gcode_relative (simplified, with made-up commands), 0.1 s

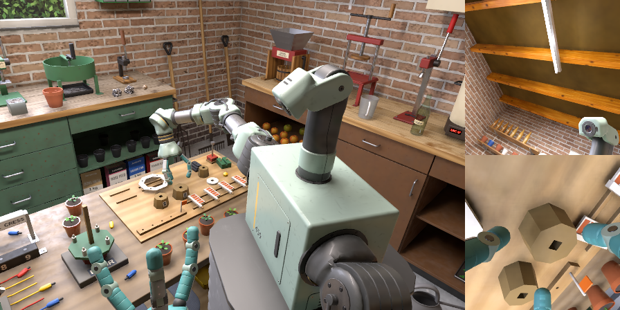R 206 -674 82, -16 34 -93, -40 84 38, 76, tips 0 -41 148, 42 24 146, -42 24 146. L 339 115 475, 5 -56 82, -6 82 57, 142, tips 0 82 147, 71 -41 147, -71 -41 147. Base. Camera 340 469 813, -27 -84 -48, -96 28 5

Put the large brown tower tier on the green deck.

T1 G91 G1 X0.0 Y0.0 Z0.0 A0.0 B0.0 C0.0 S70.8
T1 M100 (thumb) 0.0 2.3 0.0
